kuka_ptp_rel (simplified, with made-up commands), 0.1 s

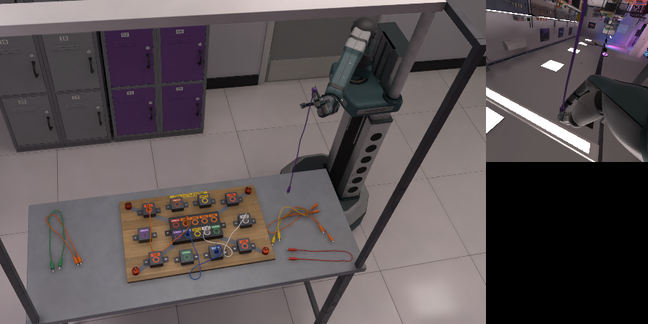R joints -50 30 87 -70 -135, 530 514 683, 52 -5 86, 9 100 0, 1, tips 13 35 125, 16 58 125, 6 45 65. Torso joints 744. Base. Camera 1184 1654 1846, -23 -60 -77, -96 25 10

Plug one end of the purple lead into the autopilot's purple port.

PTP_REL {A1 -0.06, A2 -0.08, A3 0.09, A4 -0.03, A5 -0.06}
GRIP(0.0)
SET_base({forward 16.3, left 0.0, turn_left 0.10})
